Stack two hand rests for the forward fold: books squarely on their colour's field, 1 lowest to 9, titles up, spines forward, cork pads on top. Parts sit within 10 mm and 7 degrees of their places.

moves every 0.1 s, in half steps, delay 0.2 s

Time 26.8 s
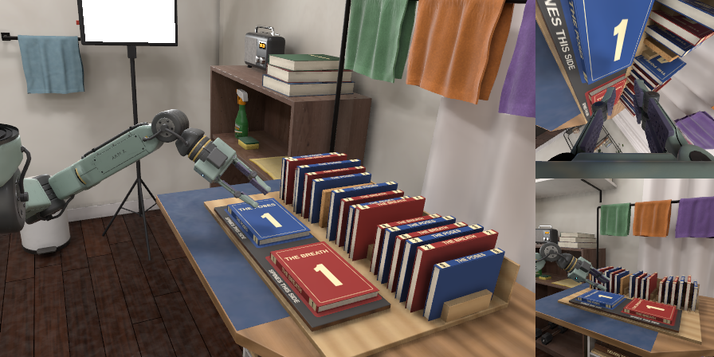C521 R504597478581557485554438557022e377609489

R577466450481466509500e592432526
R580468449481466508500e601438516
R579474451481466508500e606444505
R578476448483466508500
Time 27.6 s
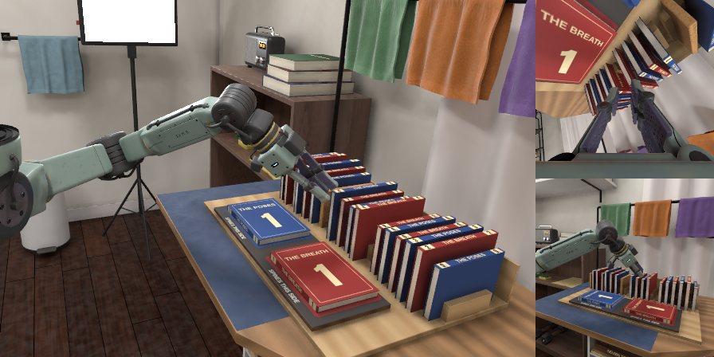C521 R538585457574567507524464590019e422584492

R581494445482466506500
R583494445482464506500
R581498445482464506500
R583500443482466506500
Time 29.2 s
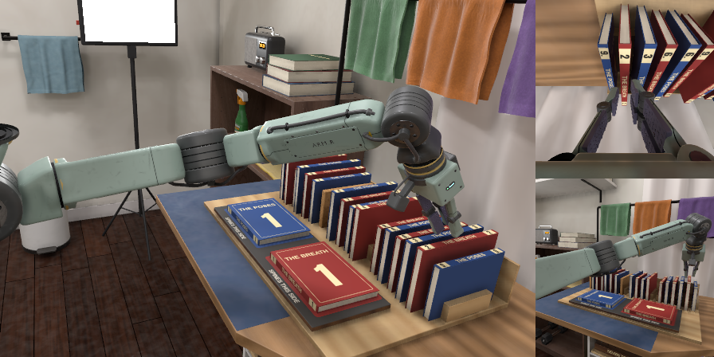C521 R585586426551582525456500590019e476566444

R505510503
R513522506
R524538511
R531548514
R526540513
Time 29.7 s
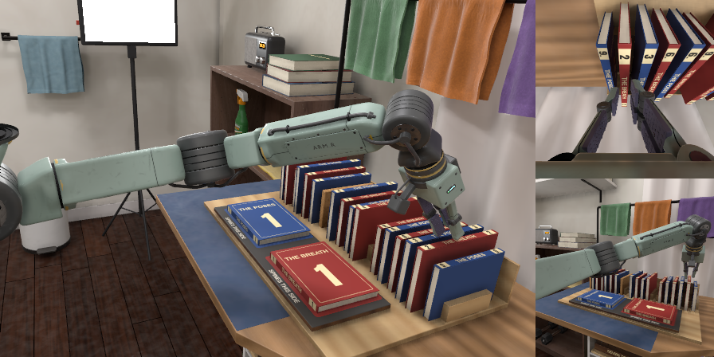C521 R587589426551582525457500590019e477568443

R515522506
R505508503
hold
hold
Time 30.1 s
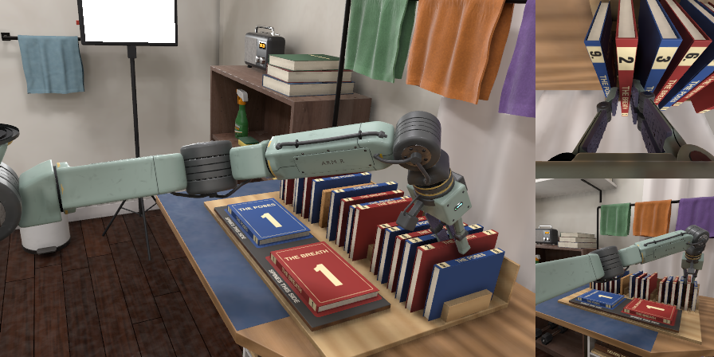C521 R592596429551582525456500590019e478571440

R500500500500500500488
hold
hold
hold
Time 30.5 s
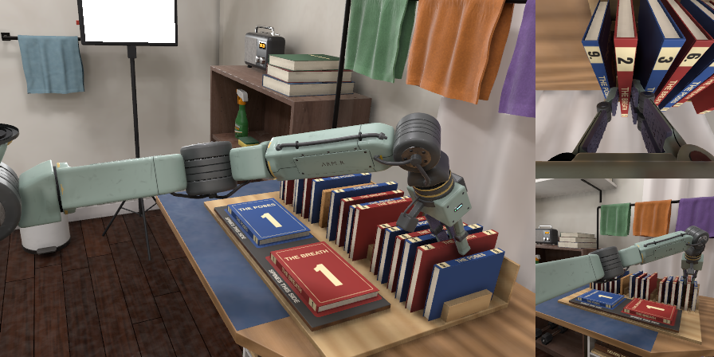C521 R592596429551582525456500590016e478571441

hold
hold
R500498500
R500486500
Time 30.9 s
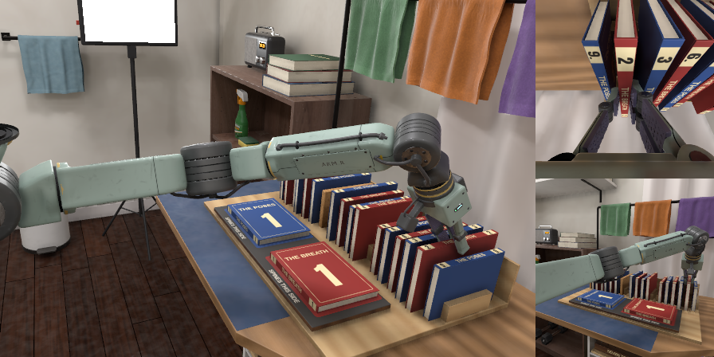C521 R592596429551582525456500590015e478571441

R498470499
R495446497e497468495
R487426493e498458493
R478410488e493452496
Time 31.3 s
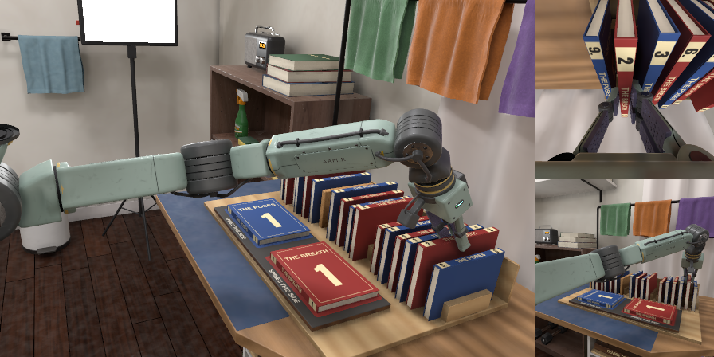C521 R592593429551582525457500590015e478567440

R469402486e490452499
R460398481e487452503
R452404479501500498500e485454510
R449422480505506497500
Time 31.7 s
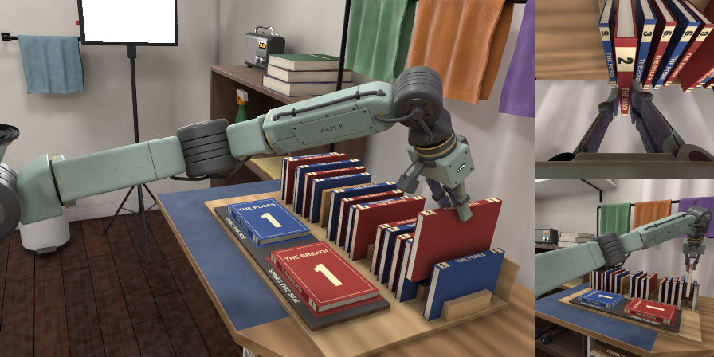C521 R587574426551582525457500590015e476557439

R453442490509512496500
R457466497514520495500
R458480501518524494500
R459494506520526495500
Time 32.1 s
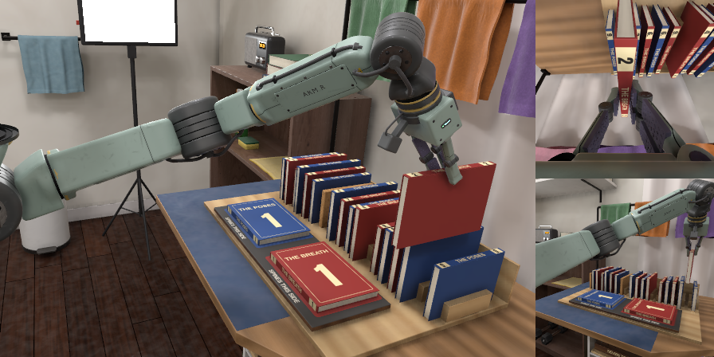C521 R576558423555579526462496593015e472552447

R459502508520528493500
R460510512520530493500
R458512512522532494500e456518565
R454514511522532494500e452518564
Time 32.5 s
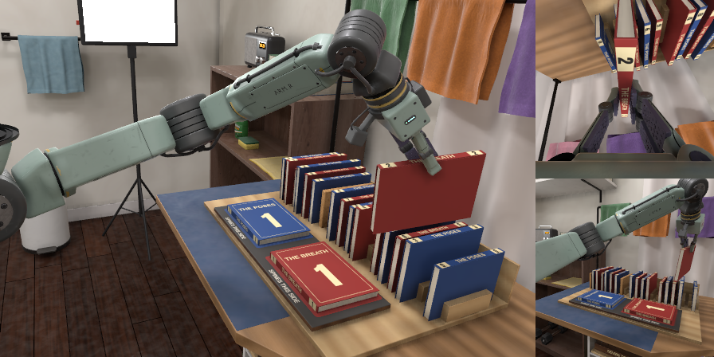C521 R567557424564572525481483597015e464556460

R454514511522530494500e449520561
R450518510523530492500
R450518510521530491500
R446518509521532491500
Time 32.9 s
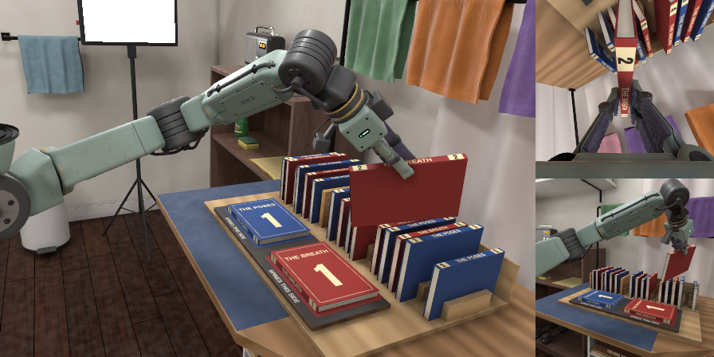C521 R557560426574564521502467594015e453560473

R444518508521530491500
R443522506521530491500
R443524506519530491500e431536544
R445528506521532489500e422542544
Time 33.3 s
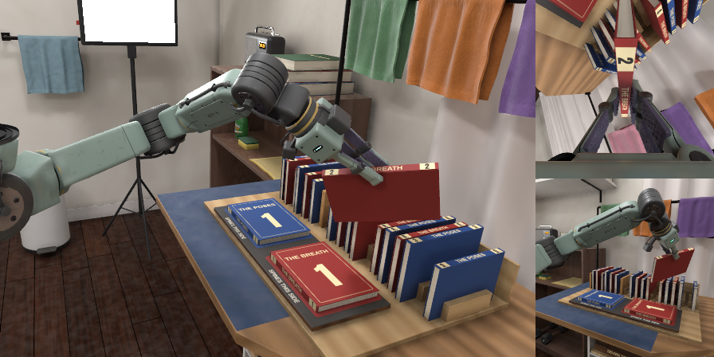C521 R545564428582556512520452585015e440568484

R444534508521532489500e419546539
R450540510520530493500
R453548512522530494500
R457554513524532494500
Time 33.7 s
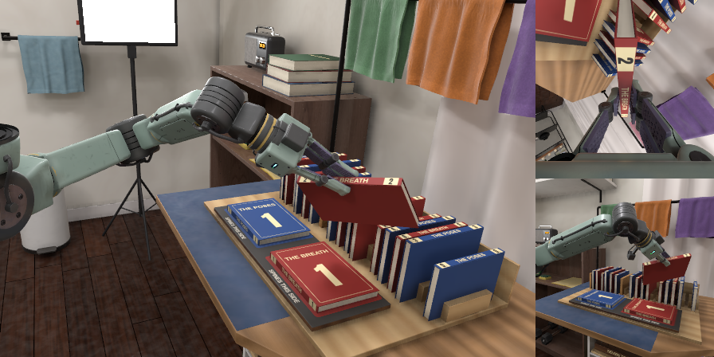C521 R533571429588548500534437570015e423578492

R463558515524530494500
R473560518524528494500e423538509
R478560519524526494500e428528506
R483556518522524495500
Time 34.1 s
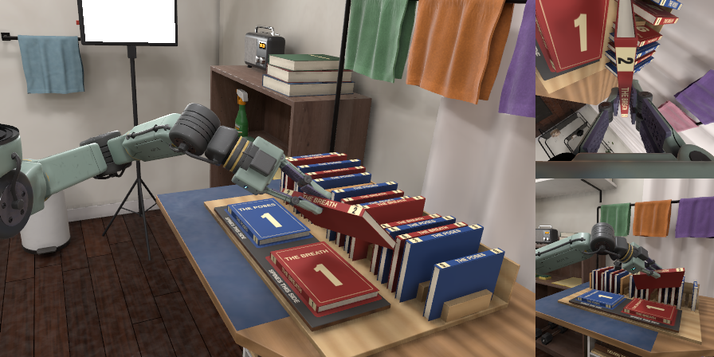C521 R525583432589545488545425549015e405589495

R486548515518522496500
R491536512515516498500
R496524509511510499500
R499520504
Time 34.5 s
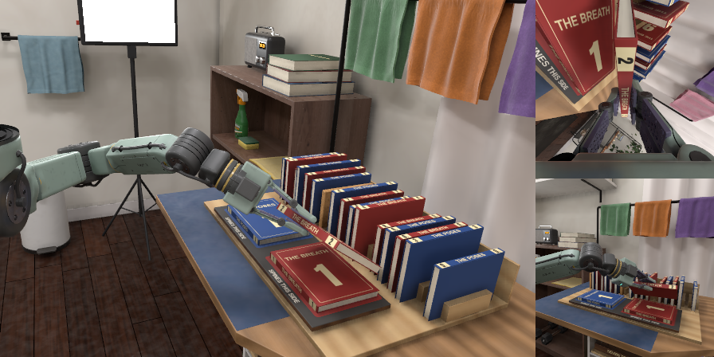C521 R521595436587544479549417529015e394592496

R499518502502502499500
hold
hold
hold
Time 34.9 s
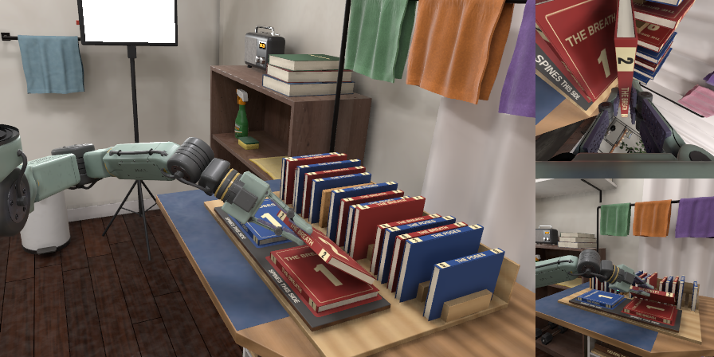C521 R521599436587545478549416523015e393594495

hold
R500512500
R500524500500500500518
R500520500
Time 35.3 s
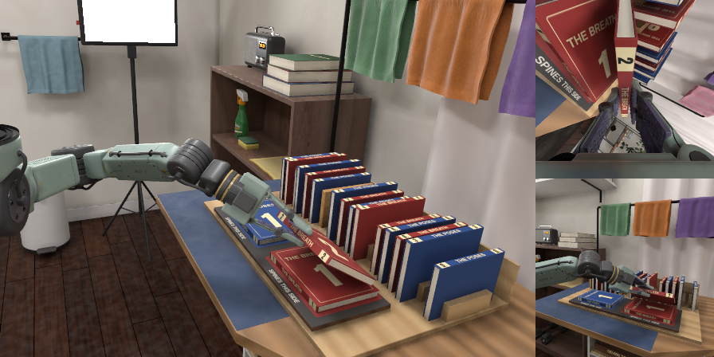C521 R521600436587545478549416523015e393594495

hold
hold
hold
hold
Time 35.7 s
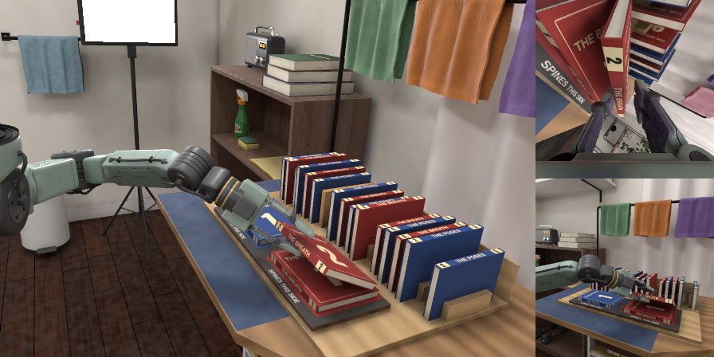C521 R521603436587545478549416523033e393596495

R500502500
R495516497497500503500
R487530494494500509500
R482540491493500513500
R480542491494500513500
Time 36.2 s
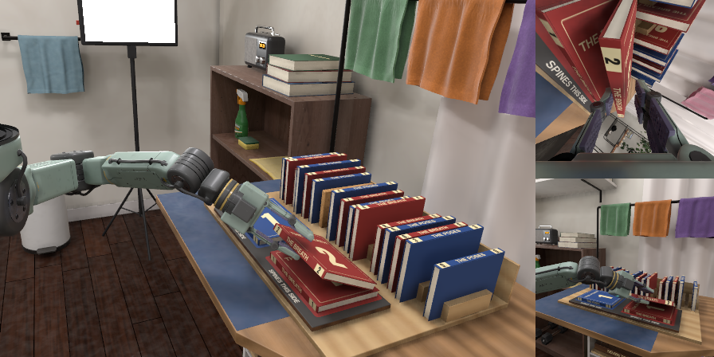C521 R520606436585547477552418525033e392597494

R476532489
R474522487
R480512482
R490506483
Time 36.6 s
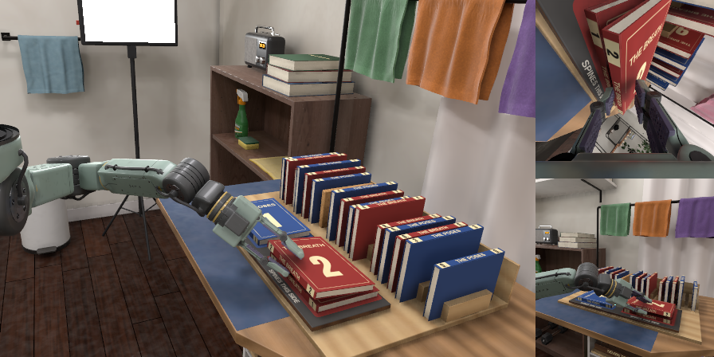C521 R515613433582551476556422527033e389600494

R514500495
R529492508
R517488507e515480506
R498482501498498499500
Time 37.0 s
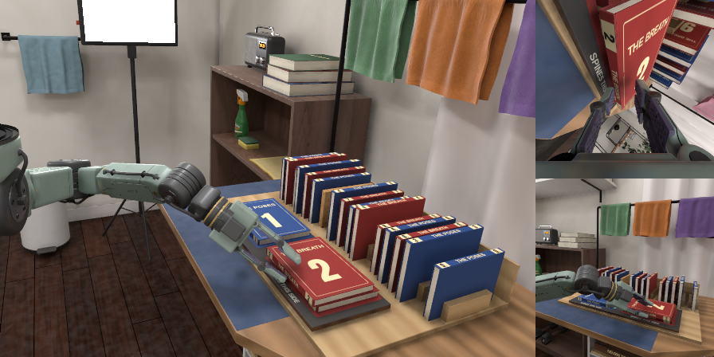C521 R517613432582551476557422527033e391601494

R491474512493494504500
R494466530488488507500
R504462549483480508500
R509460560481476509486
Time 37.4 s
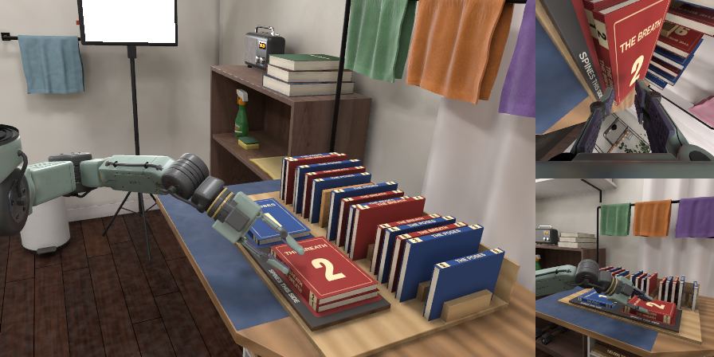C521 R516608435582552477557425534033e390597495

R515458570479472511500
R517458575479468509500
R521462576481466509500
R521464576481466508500e515468504
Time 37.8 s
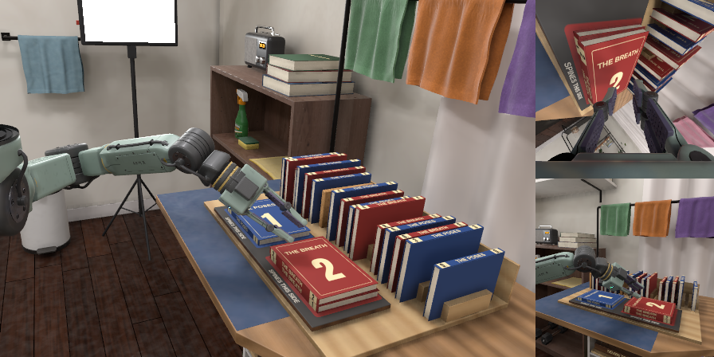C521 R519599449582555486553436556019e391593495

R522466574481466508500
R522468574481466508500
R521472570481468508500
R519476569483466508500
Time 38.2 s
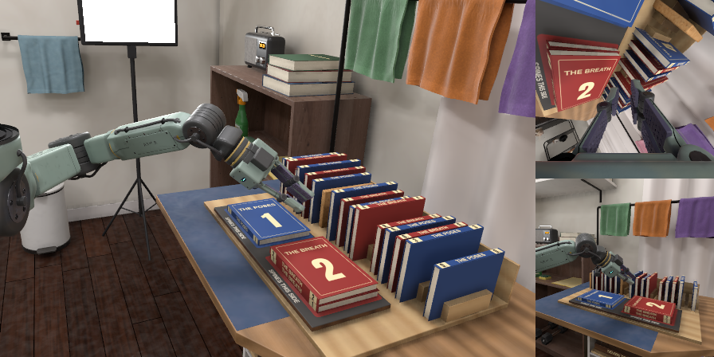C521 R523592466580559498540449576019e394586496

R519478569481466508500e522470502
R519482569482466506500e518470501
R518484571482466506500
R518488573481466508500
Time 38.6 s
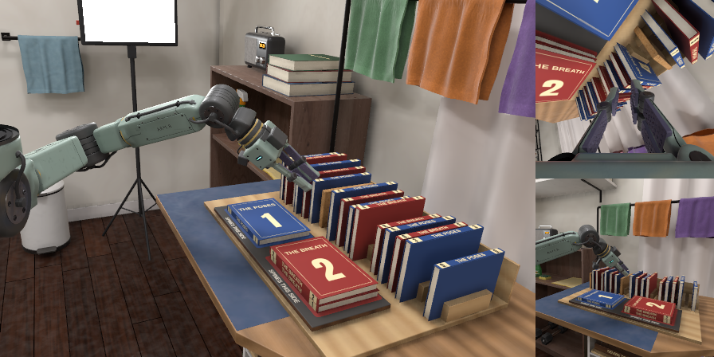C521 R527587481576564508522463590019e399580497

R518492573481466508500
R518492573483466508500
R519492575481466508500
R517496575481468508500
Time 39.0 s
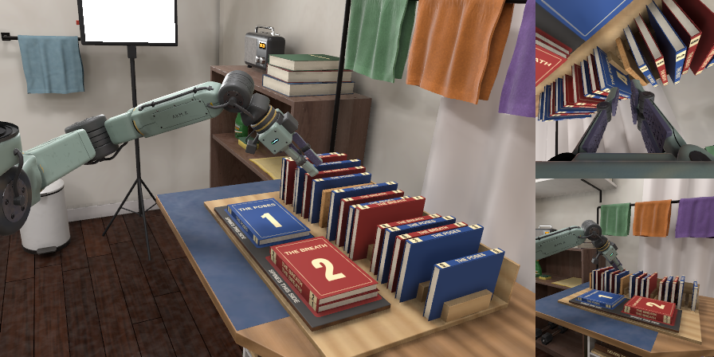C521 R531585497569571517500477597019e406576496

R517498577481466508500e539472492
R518500573482466506500e542470490
R516500564482466506500
R512502555484468506500
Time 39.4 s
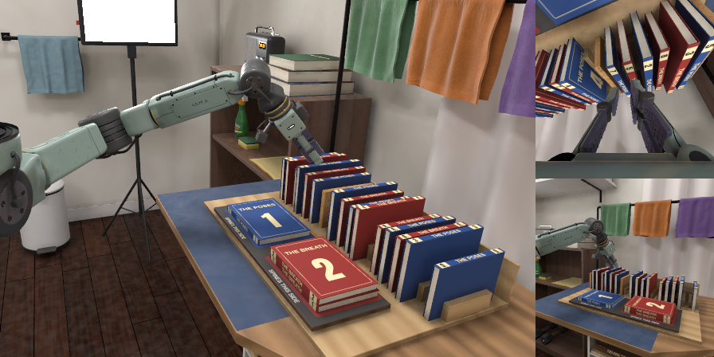C521 R535584513560577522477491597019e415571495

R510502542488472505500
R507502529491480504500
R506504516496490501500
R506508508
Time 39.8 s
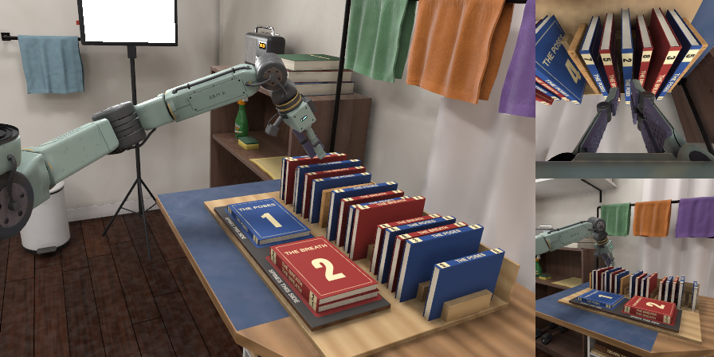C521 R537585522552582524458500591019e423567492

R505508503
hold
R500500500
hold
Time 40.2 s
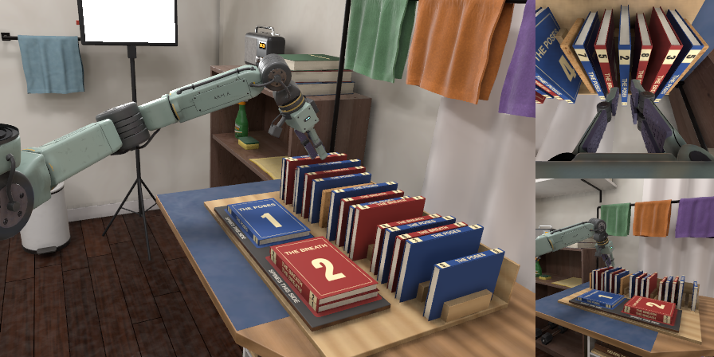C521 R538586524552582525457500590019e424568492

R500502500
R506510502
R513520506
R524536511
R531546514
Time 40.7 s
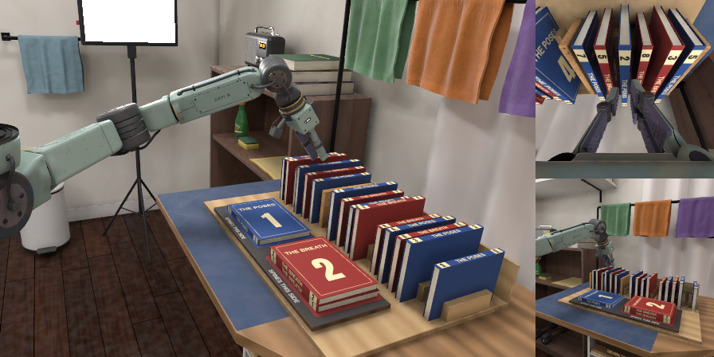C521 R540588524552582525457500590019e425569491

R526540511
R514522508
R505508503e504498499
Re496494501
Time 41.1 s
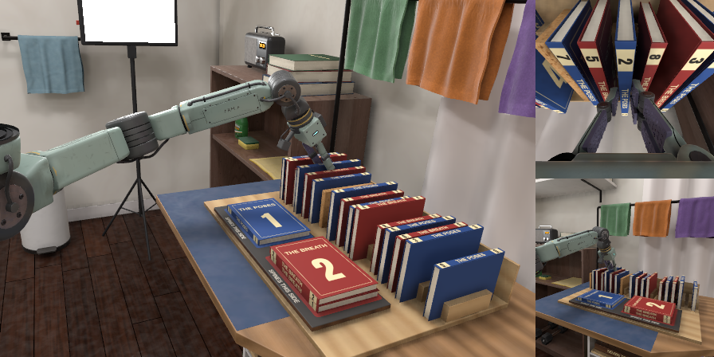C521 R545596527552582525457500590019e429572490

hold
R500500500500500500488
R500500500
hold
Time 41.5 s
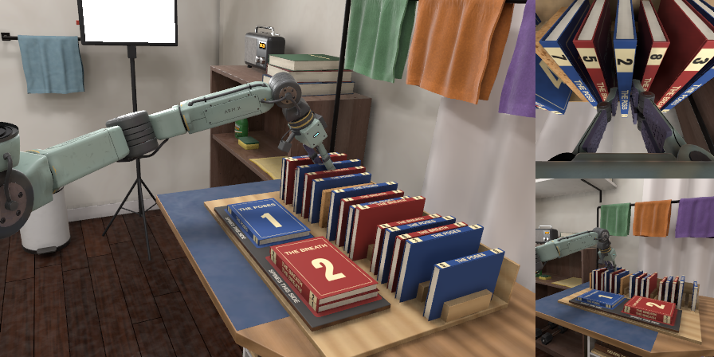C521 R545597527552582525457500590017e429572490

hold
hold
hold
R500496500
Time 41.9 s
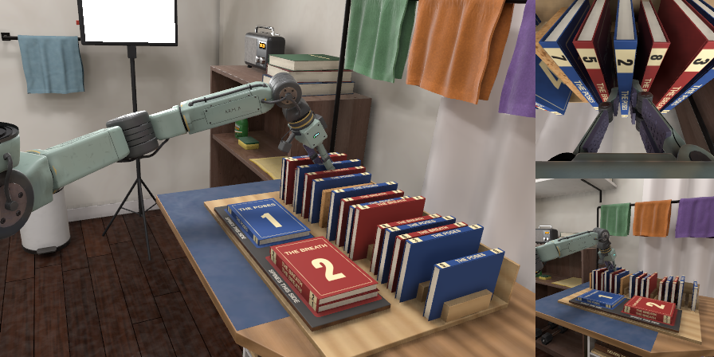C521 R545597527552582525457500590015e429572490

R500486500
R499470498
R495448497
R489428495
